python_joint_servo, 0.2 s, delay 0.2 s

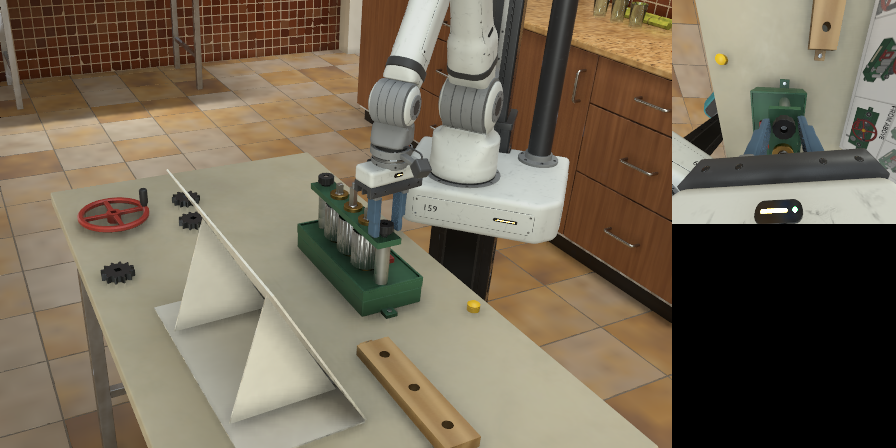R joints 10 15 127 0 38 117, 452 -70 164, 0 0 -100, 80 -60 0, 39. Torso joints 510. Base. Camera 1589 195 776, -84 -26 -47, -32 95 4
arm.servo_j([0.177, 0.264, 2.215, -0.002, 0.664, 2.042])
arm.gripper.move(0.039)
torso.move(0.510)
base.move(0.000, 0.000, 0.000)

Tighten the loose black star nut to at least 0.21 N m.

arm.servo_j([0.176, 0.265, 2.216, -0.004, 0.661, 1.182])
